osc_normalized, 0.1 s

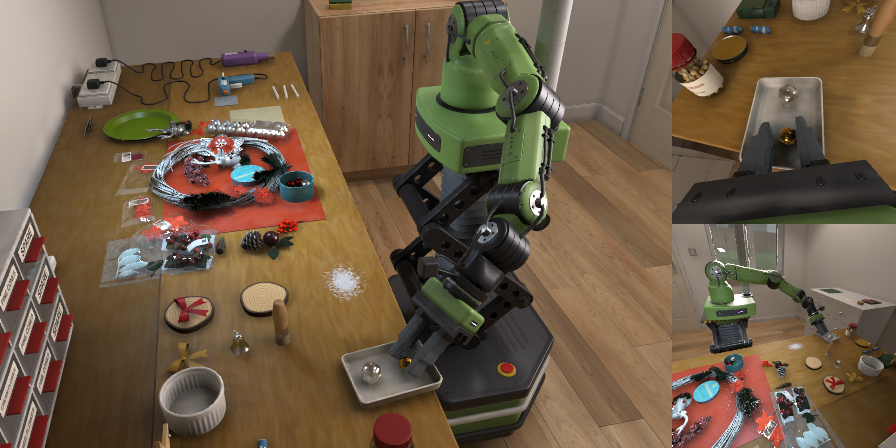R 332 571 26, 70 25 -67, 34 -94 0, 32. Camera 545 1177 708, -15 -81 -56, -98 19 -2

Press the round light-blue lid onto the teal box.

[0.000, 0.000, 0.000, 0.000, 0.000, 0.000, 0.33]
